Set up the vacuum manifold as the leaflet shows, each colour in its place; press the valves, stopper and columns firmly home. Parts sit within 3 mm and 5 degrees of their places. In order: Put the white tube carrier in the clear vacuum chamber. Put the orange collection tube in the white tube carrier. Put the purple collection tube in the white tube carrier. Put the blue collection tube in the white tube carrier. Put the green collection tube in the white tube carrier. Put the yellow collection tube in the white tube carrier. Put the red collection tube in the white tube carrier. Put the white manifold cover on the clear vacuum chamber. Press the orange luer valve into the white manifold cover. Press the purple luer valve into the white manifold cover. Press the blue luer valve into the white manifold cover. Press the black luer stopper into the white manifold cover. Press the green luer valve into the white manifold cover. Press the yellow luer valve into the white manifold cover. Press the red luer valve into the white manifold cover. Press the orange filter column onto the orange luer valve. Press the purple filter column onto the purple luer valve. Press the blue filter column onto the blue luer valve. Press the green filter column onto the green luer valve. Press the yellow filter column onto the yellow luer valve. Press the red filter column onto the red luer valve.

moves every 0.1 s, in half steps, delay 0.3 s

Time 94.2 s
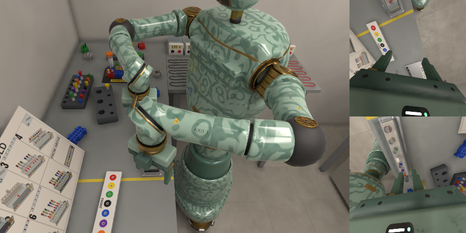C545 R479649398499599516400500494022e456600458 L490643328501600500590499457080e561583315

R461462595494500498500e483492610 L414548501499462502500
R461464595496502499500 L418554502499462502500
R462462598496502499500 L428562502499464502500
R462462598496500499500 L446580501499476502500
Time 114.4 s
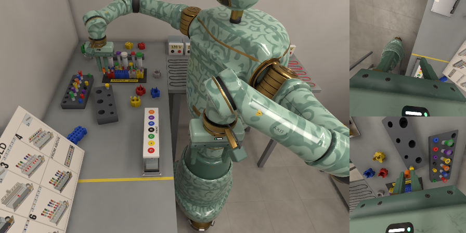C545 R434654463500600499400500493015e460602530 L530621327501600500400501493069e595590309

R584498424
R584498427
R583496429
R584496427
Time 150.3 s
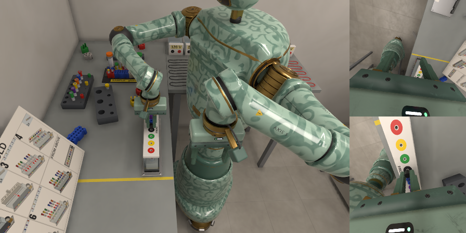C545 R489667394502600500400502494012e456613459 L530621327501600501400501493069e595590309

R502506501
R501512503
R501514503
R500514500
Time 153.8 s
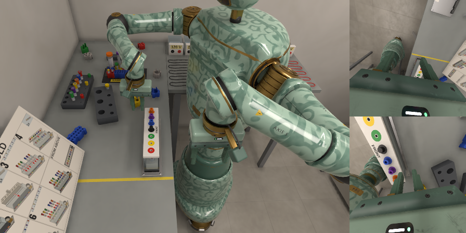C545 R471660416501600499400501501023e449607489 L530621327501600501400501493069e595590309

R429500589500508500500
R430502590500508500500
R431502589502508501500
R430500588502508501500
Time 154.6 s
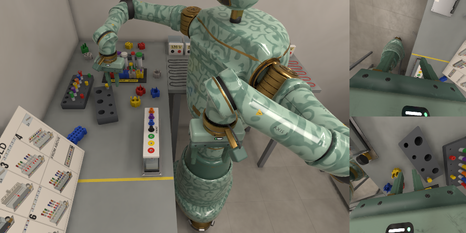C545 R440660452502600498401502513023e457605525 L530621327501600501400501493069e595590309

R429502589502508501500
R430502588502508501500
R430500588502508501500
R431500586499508502500
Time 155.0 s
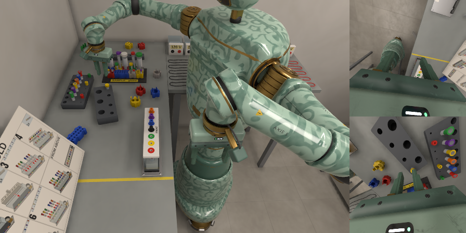C545 R424661471502600498402502519023e462604534 L530621327501600501400501493069e595590309

R431506586499508502500
R432518584502508501500
R443538572502508501500
R463562547
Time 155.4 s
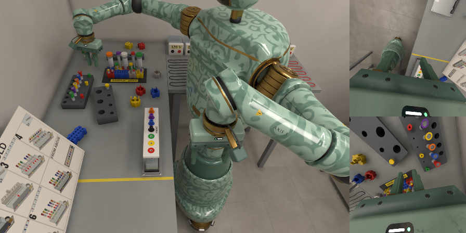C545 R409661489501600497403502525023e464604537 L530621327501600501400501493069e595590309

R479572524
R493560507
R500536500
R501514498
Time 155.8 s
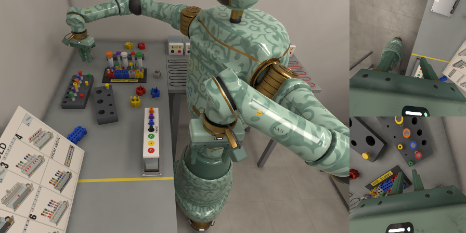C545 R398671502501600497404502529023e462608534 L530621327501600500400501493069e595590309

hold
R501500498
hold
hold
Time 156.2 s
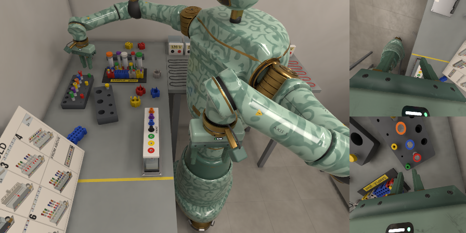C545 R397678503501600497404501529023e462610534 L530621327501600500400501493069e595590309

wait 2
R500514500
R500532500
R499544497
R498546499
R500540500
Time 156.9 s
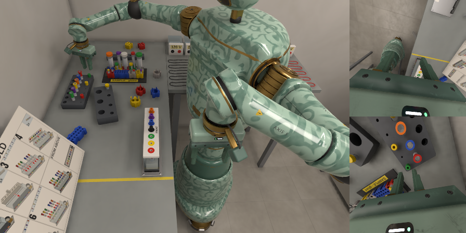C545 R397682502501600497404501529023e462611533 L530621327501600500400501493069e595590309

R502530501
R502514501
hold
hold
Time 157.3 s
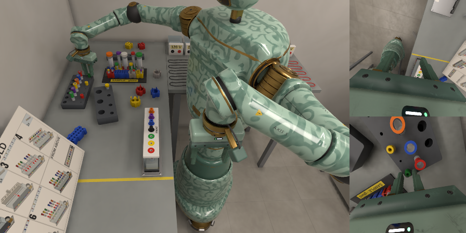C545 R397690502501600497404502529023e461615531 L530621327501600500400501493069e595590309

R500500500500500500477
hold
hold
hold
hold
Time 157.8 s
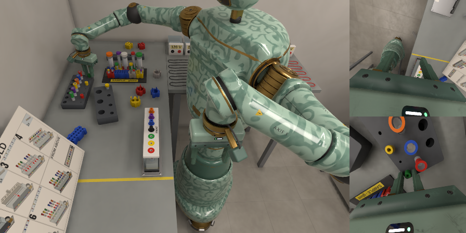C545 R397690502501600497404501529014e461615531 L530621327501600500400501493069e595590309

hold
R500496500
R500482500
R500462500
R502438501
R502420501
R501412498
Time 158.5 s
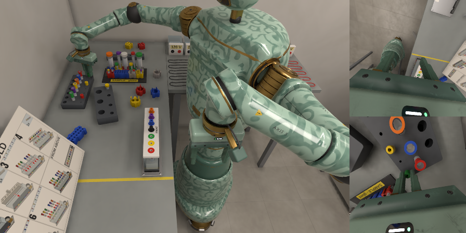C545 R397686502501600497404501529014e461613532 L530621327501600500400501493069e595590309

R503412495
R513410482
R526414467501498498500
R544440443501494498500
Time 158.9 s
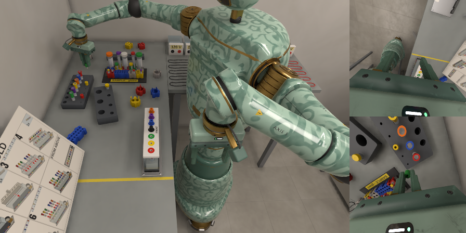C545 R397669502500600497404501529014e462607534 L530621327501600500400501493069e595590309

R558468423500492500500
R566488412500492500500
R567494410500494500500
R568498413499494497500e490494486
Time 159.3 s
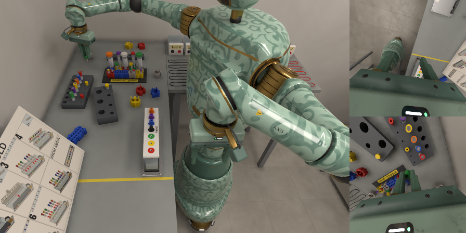C545 R406656491500600498403501525014e464603536 L530621327501600500400501493069e595590309

R568498413499492497500
R569498411498492499500
R568498413498492499500
R566498412498492499500
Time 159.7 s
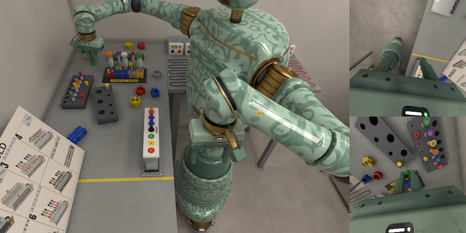C545 R420654473501600499402501520014e461602533 L530621327501600500400501493069e595590309

R566498412500492500500
R568496413500494500500
R568496413498494499500
R568496413498492499500
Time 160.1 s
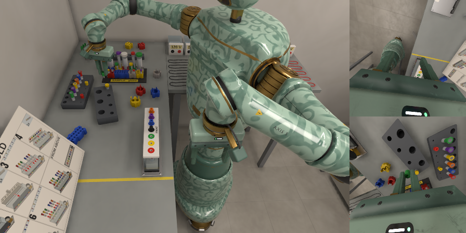C545 R435654454501600499401501514014e456602524 L530621327501600500400501493069e595590309

R566496415498492499500
R568496413498492499500
R568496413500492500500
R568496413500492500500
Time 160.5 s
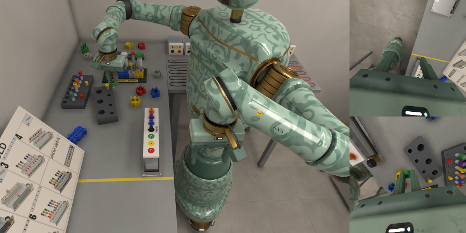C545 R450653436501600499400501509014e451603509 L530621327501600500400501493069e595590309

R568496413498492499500
R568498413498494499500
R565496413500494500500
R565496413500492500500
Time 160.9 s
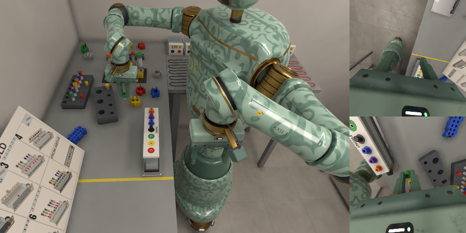C545 R464653418501600500400501503014e449603489 L530621327501600500400501493069e595590309

R568496413498492499500
R566498415498492499500
R563506420498492499500
R547534440
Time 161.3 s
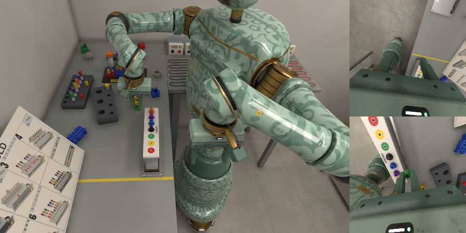C545 R479652399501600501400501498014e452603467 L530621327501600500400501493069e595590309

R528558463499498502500
R510558485
R502540497
R499520502
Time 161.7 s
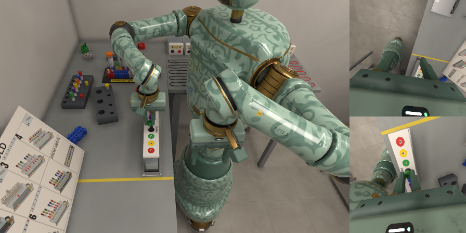C545 R490659386501600501400501494014e459606452 L530621326501600500400501493069e595590309

hold
hold
R502498501
hold
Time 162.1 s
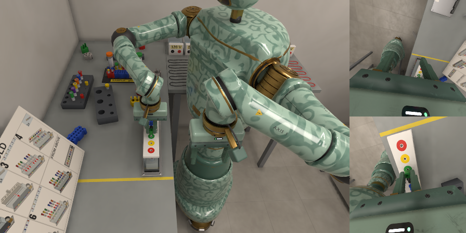C545 R490664386501600500400501494014e459609452 L530621327501600500400501493069e595590309

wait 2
R501504503
R501510503
R501514503
R501514503
hold
